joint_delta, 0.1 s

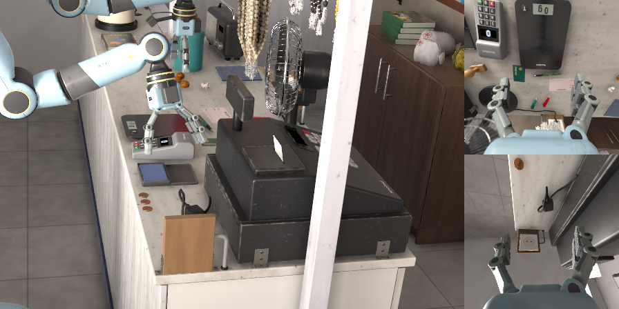R joints 20 -6 95 -30 -102 69, 506 -294 180, 18 -39 -90, 97 24 8, 104. L joints 49 0 53 0 -102 0, 615 241 198, 0 0 -100, 0 100 0, 104. Torso joints 620. Camera 209 -1853 889, 24 88 -41, 97 -23 7

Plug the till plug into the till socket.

R500502471505525515460 L500500499500500500500
